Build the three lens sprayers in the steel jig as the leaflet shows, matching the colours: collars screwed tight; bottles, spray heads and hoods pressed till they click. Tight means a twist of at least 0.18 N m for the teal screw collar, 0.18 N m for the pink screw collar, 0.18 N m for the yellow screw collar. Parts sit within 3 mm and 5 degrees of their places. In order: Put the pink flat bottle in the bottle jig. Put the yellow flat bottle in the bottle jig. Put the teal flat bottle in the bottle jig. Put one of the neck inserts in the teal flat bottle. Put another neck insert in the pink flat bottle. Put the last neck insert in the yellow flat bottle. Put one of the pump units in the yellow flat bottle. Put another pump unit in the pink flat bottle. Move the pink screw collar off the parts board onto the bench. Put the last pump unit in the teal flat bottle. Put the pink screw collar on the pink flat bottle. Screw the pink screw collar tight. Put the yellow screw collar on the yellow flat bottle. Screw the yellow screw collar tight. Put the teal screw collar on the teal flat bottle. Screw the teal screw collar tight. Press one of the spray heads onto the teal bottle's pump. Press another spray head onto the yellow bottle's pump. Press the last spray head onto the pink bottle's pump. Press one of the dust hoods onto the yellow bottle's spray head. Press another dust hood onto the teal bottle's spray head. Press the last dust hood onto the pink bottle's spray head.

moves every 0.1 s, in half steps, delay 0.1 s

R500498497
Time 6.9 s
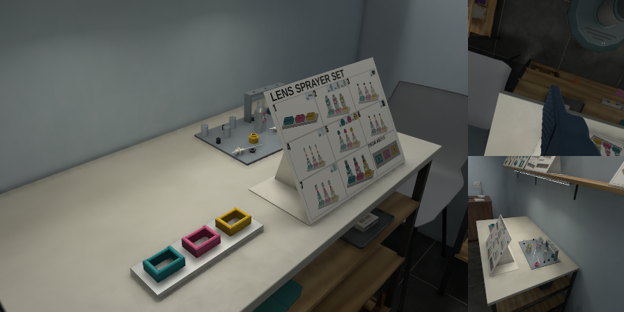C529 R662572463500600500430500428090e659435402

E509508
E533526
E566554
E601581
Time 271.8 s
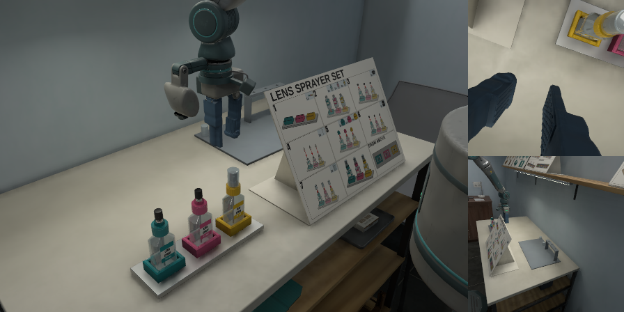C529 R490596439500600499431500428033e547457413

R486518627
R489520627504500501500
R496520629506500503500
R503520627506500506500
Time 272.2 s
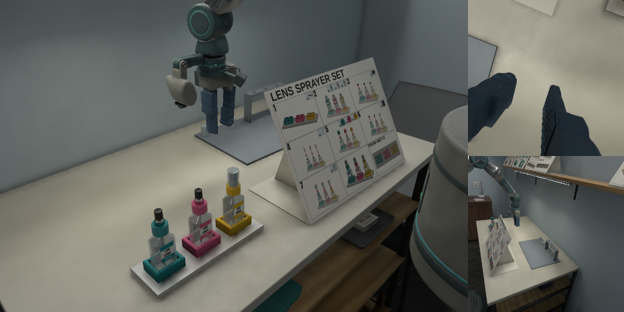C529 R487600465500600500431500428033e546468427

R509518627507500507500
R513518626507500507500
R519518626508500506500
R522520626508500506500
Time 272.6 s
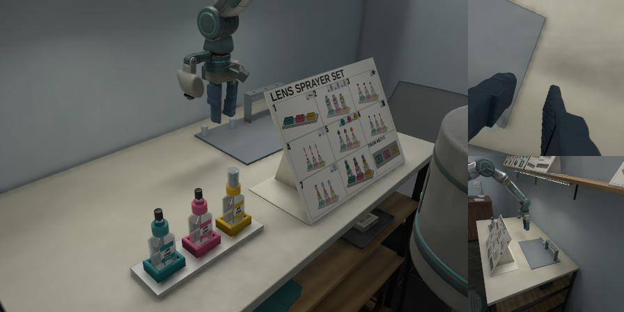C529 R489604491496600503431500428033e548479440

R525520626508500509500
R526520625508502509500
R526518619508502509500
R524516611510500507500
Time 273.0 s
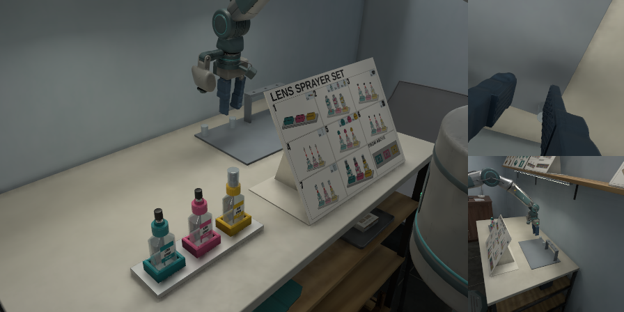C529 R493609517491599508430499428033e553491452

R519512588508500506500
R512508561
R505502534
R503500514503500503500
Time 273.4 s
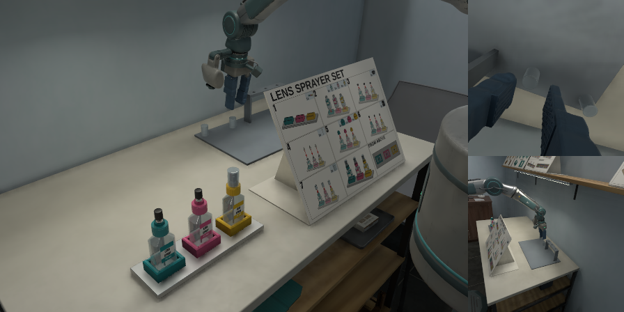C529 R497611534488599511430500428033e558504460

R501498504
hold
hold
hold
hold
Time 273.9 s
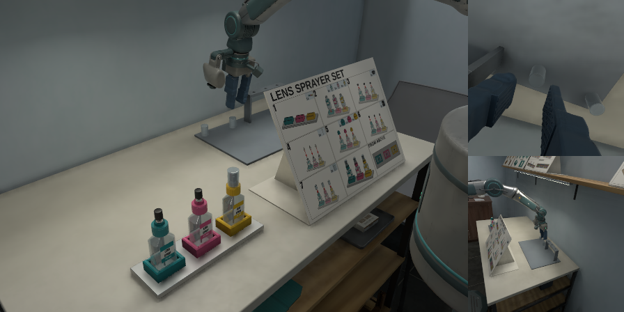C529 R497612535487598512431500428033e558504461

R500496494
R499496493
hold
hold
hold
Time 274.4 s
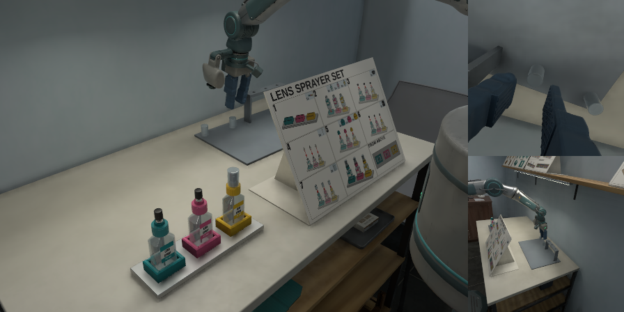C529 R496612535487598512431500428033e558504460

R501514499
R500534500
R497552503
R494554506
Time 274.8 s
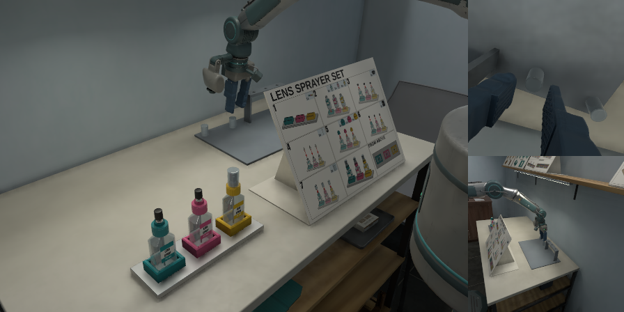C529 R496616535487598512431500428033e557507461

R496552504
R497544503
R500530503
R501516501
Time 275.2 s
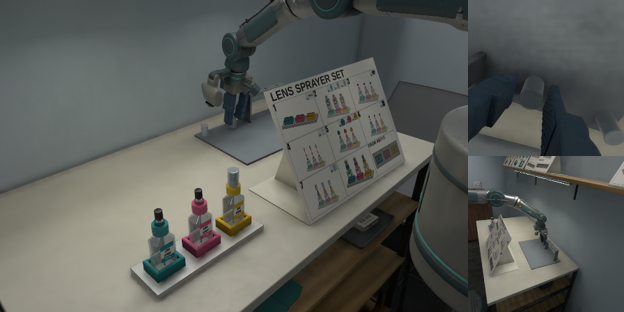C529 R495627536487599512431500428033e557520462

R503504500
hold
hold
R501496496501500499480
hold
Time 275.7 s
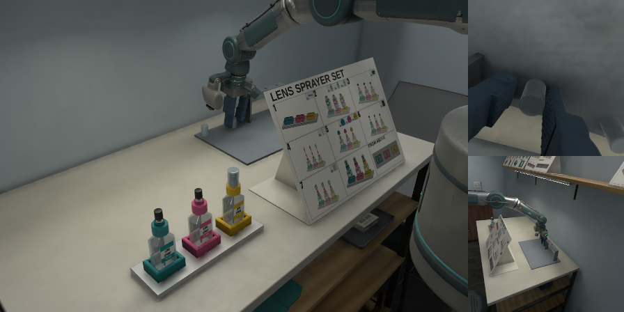C529 R495628537487598512431500428033e557524462

R501496496500500500500
hold
hold
hold
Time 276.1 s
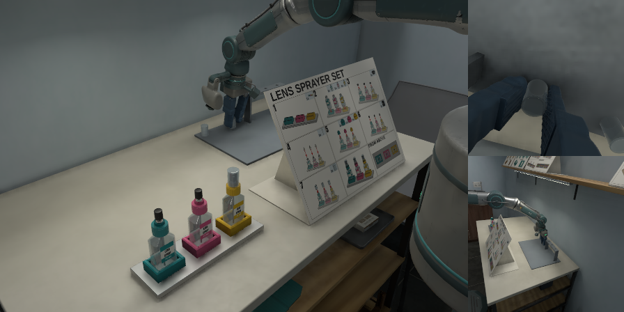C529 R495628537487598512431500428022e557524462

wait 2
R504476493
R506452489
R503428472
R501424446
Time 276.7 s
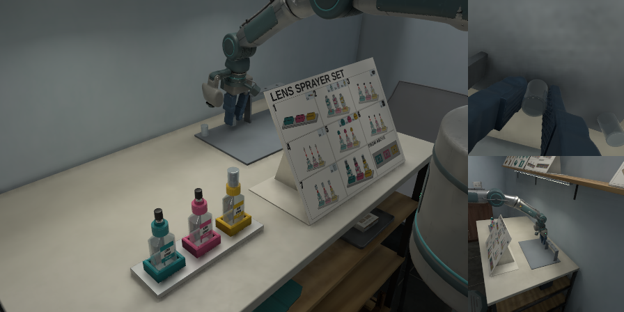C529 R495625537487598512431500428022e557518462

R490438412
R480460382
R475476365
R475476365
